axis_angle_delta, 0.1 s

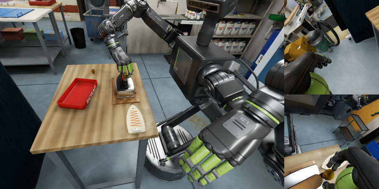R 399 -21 1014, -1 -1 -100, -58 81 0, 32, tips 15 23 125, 24 70 126, 6 70 126, -10 40 66, -21 39 59. L 271 479 1099, 1 0 -100, -97 -26 -1, 96, tips 15 12 123, 21 -106 124, 4 -106 125, -13 -107 122, -28 -104 102. Base. Camera 462 596 1406, -20 -73 -65, -98 20 6

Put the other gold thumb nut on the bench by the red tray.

right position: -0.2 -0.1 0.0; rotation: 0.01 -0.02 -1.00 26.5; gripper: 3.2; thumb: 0.0 0.0 0.0; index: 0.0 0.1 0.0; middle: 0.0 0.0 0.0; ring: 0.0 0.0 0.0; little: 0.0 0.0 0.0
left position: 0.0 0.0 0.0; rotation: -0.56 -0.76 0.34 0.1
base: 0.0 0.0 0.0
